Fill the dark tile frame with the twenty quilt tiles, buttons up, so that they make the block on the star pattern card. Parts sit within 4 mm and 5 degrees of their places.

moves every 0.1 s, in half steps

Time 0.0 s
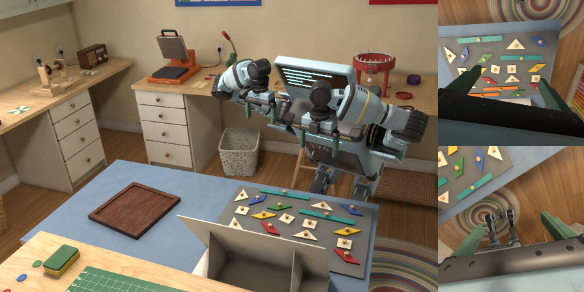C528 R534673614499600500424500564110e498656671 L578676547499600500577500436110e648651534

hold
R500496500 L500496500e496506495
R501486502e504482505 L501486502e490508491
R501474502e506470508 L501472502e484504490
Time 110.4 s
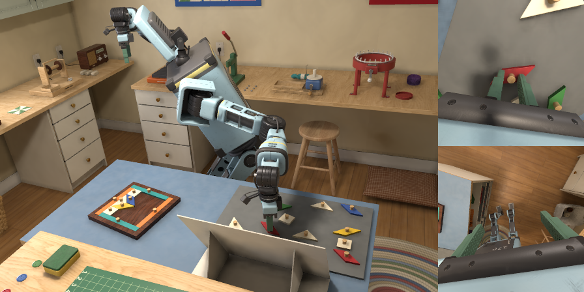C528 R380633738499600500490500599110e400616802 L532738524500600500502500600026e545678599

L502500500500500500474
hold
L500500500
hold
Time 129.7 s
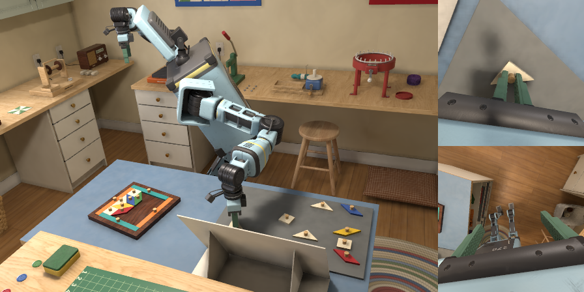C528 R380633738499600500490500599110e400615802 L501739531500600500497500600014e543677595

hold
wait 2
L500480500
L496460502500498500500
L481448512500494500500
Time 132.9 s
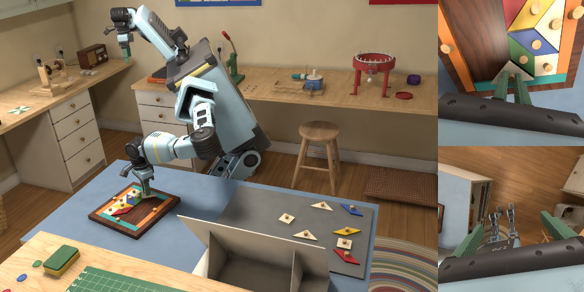C528 R380633738499600500490500599110e400615802 L411733583500600500441500581013e481664555

L500508498500498500500
L500512498
L500512500
L498510504
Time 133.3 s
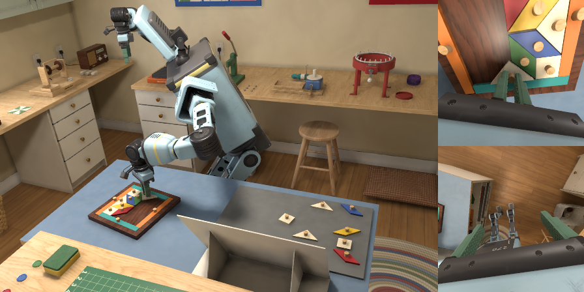C528 R380633738499600500490500599110e400615803 L411735583500600500440500580013e481664555

L495508508
L497506506
L500502502500498500510
L500500500500498500508
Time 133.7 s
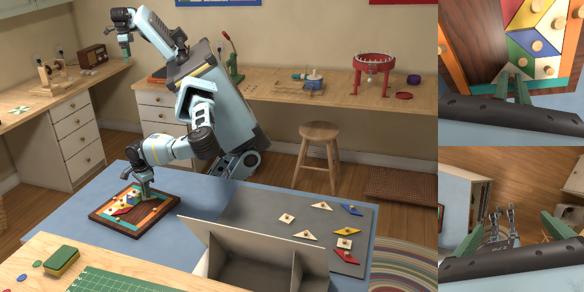C528 R380633738499600500490500599110e400615803 L410737584500600500440500580019e479664555

hold
hold
hold
hold
L502482500
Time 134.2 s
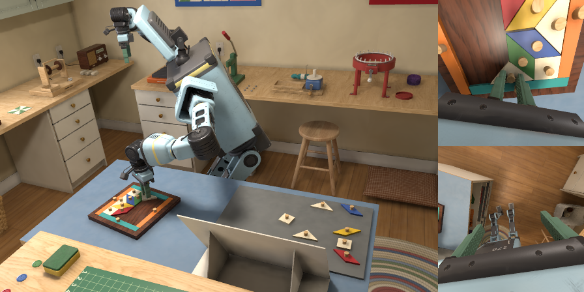C528 R380633738499600500490500599110e400615803 L410736584500600500440500580021e479664555

L506462497
L530458485e550514506
L556468470500498500505e579526515
L579482461500496500500e608536526
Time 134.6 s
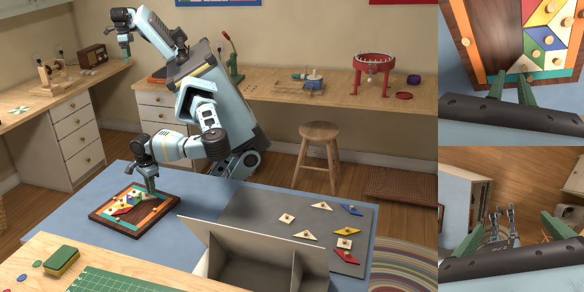C528 R380633738499600500490500599110e400615803 L418728579499600500439500579026e490667556

L589494456500496500500e614540539
L596500452500496500500e613536551
L594500454500496500500
L595500456
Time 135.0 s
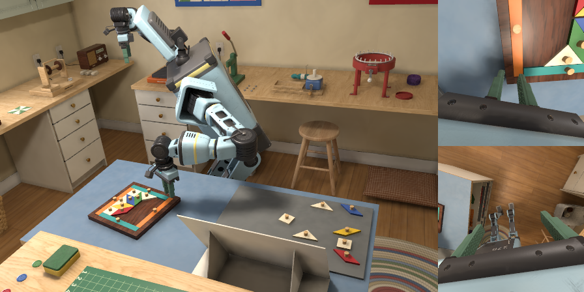C528 R380633738499600500490500599110e400616802 L440728569499600501436499577026e515675567

L597500461500496498500
L601500465
L602500469498496500500e578498577
L601502475498496500500e570492578
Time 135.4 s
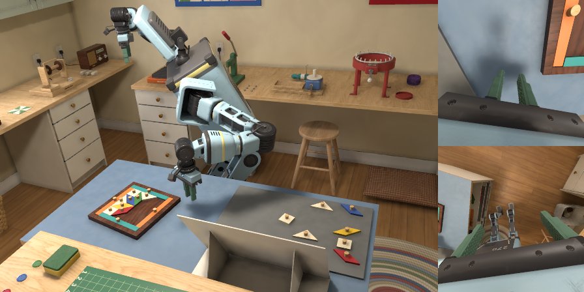C528 R380633738499600500490500599110e400615802 L462728562499600500434499575026e534678583

L603502477500496498500e562490577
L605500480500496498500
L605500482500496500500
L604502485500496500500
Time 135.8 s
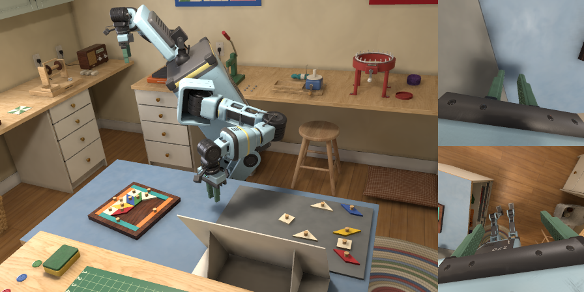C528 R380633738499600500490500599110e400615803 L485728558499600501432499573026e546676601

L604500487498496500500
L604500487498496500500e520518571
L608502490500496498500e517524568
L606502492500496498500e514502558
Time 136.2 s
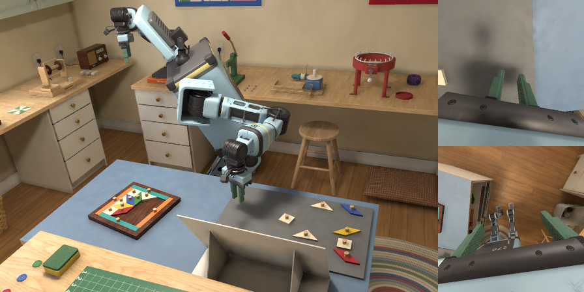C528 R380633738499600500490500599110e400616803 L506729556499600500430499572026e552677617

L606500492500496498500e513490548
L605500494500496500500
L605502494500496500500
L608502492500496500500
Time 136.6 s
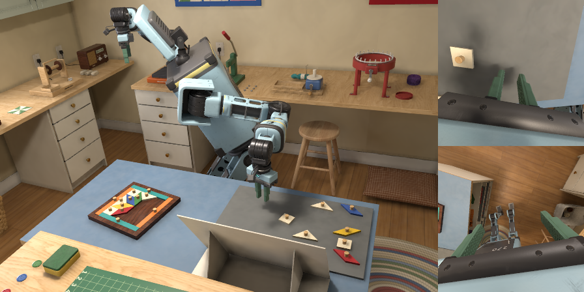C528 R380633738499600500490500599110e400615803 L532729554499600500428499569026e554675627

L606500492500496498500
L606500492498496498500e503492512
L606500492498496500500e501496506
L605500494500496500500e500494498
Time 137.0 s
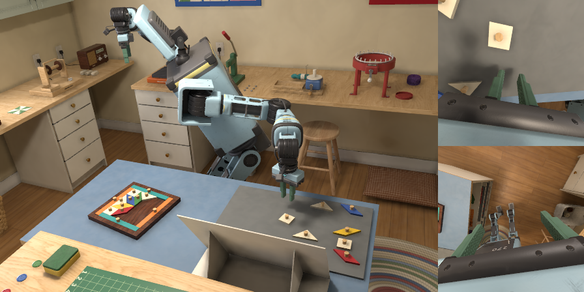C528 R380633738499600500490500599110e400615803 L556729552499600500426499567026e555673629

L605500494500496498500e500494486
L604502491500496498500e499492476
L598502491e497492470
L583506493500498498500e496496467
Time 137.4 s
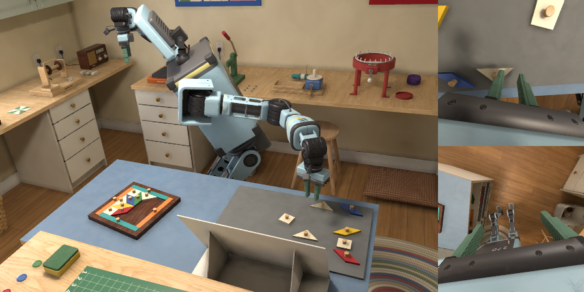C528 R380633738499600500490500599110e400615803 L578730551499600501424499565026e555671625

L567510493498496498500e495500469
L541516495e494510481
L516520498e497512490
L504516498
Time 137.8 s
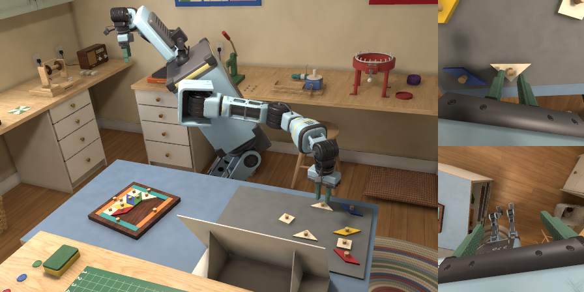C528 R380633738499600500490500599110e400616802 L586733551499600500423500564026e553673620

hold
hold
hold
L500508500
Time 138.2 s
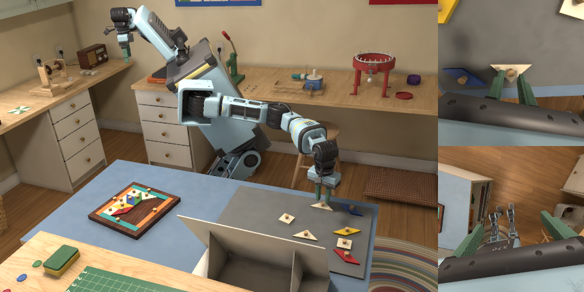C528 R380633738499600500490500599110e400616802 L586734550500600500423500564026e553673620

L500518498
L498522498
L498522500
L500514500
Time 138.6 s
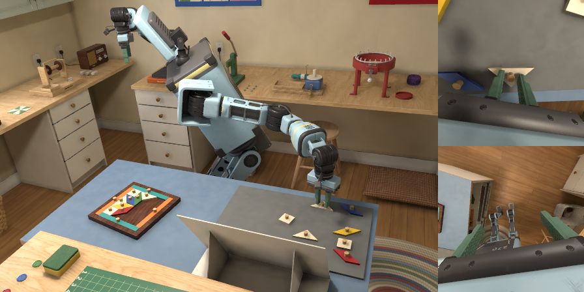C528 R380633738499600500490500599110e400616802 L585739550500600500423500564026e553675620

L500506500
L500502500
L500502500500500500474
hold
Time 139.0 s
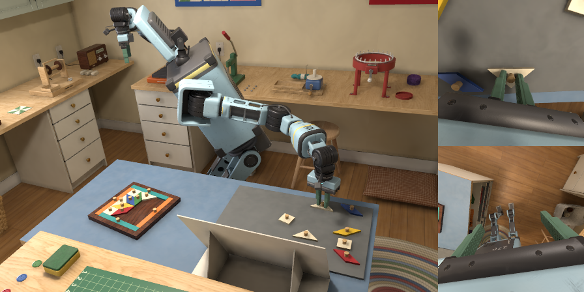C528 R380633738499600500490500599110e400616802 L585739550500600500423500564014e553675620

hold
hold
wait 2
L500478500
L496458500
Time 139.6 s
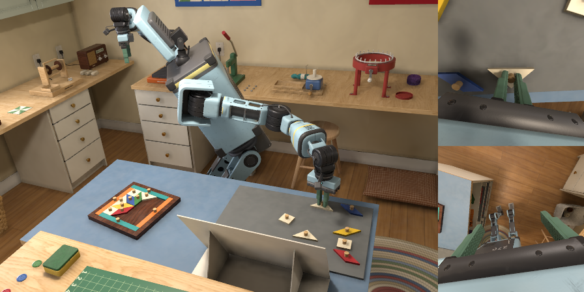C528 R380633738499600500490499599110e400616802 L585737550500600500423500564013e553674620

L474448501
L445450502
L419468503502502502500e505496531
L399488501e504506523
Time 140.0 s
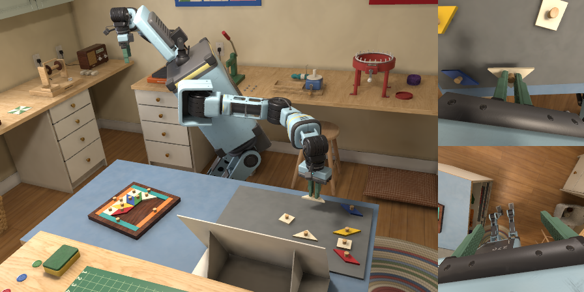C528 R380633738499600500490499599110e400616802 L574727550500600500424500565013e555670625

L389500500500502500500e502510520
L387500501500502500500e501508512
L387500503502502502500e498512500
L389500502502502502500
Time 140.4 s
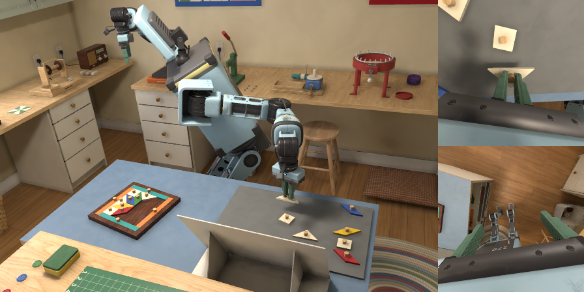C528 R380633738499600500490499599110e400616802 L553727551500600500425500566013e555672627

L389502500500502502500
L387500499500502502500
L389500502e493510469
L389500502500502500500e489518458
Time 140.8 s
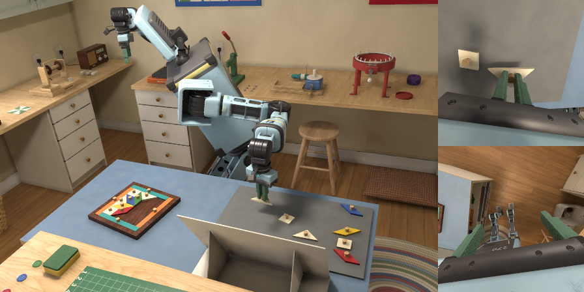C528 R380633738499600500490499599110e400615802 L526727551500600500426500567013e554673622

L389498500500504500500
L389498502
L389500502
L389500502500502502500
